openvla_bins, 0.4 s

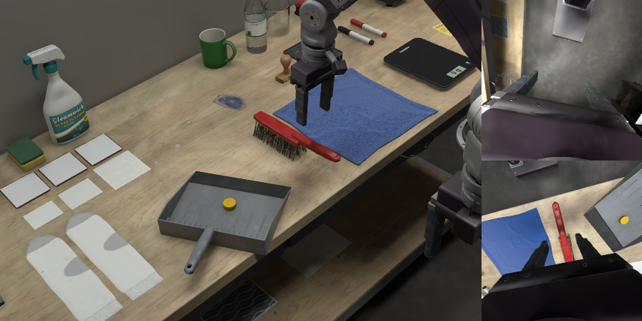R 165 -110 1457, 2 72 69, -75 47 -46, 65. L 321 156 907, 7 75 65, 66 45 -60, 110. Camera 1045, -7 -75 -65

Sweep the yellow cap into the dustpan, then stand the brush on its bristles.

done
